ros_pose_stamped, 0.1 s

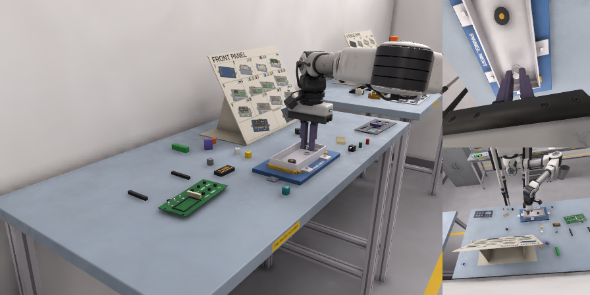R 614 104 44, 0 0 -100, 100 -1 0, 12. Base. Camera 166 1105 416, 57 -75 -34, -80 -60 0
pose: {position: {x: 0.6141, y: 0.1041, z: 0.0437}, orientation: {x: -0.712, y: -0.702, z: -0.001, w: 0.001}}
gripper: {position: 0.0124}
base: {forward: 0.0000, left: 0.0000, turn_left: 0.000}

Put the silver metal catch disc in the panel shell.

pose: {position: {x: 0.6139, y: 0.1041, z: 0.0337}, orientation: {x: -0.712, y: -0.703, z: -0.001, w: 0.000}}
gripper: {position: 0.0000}
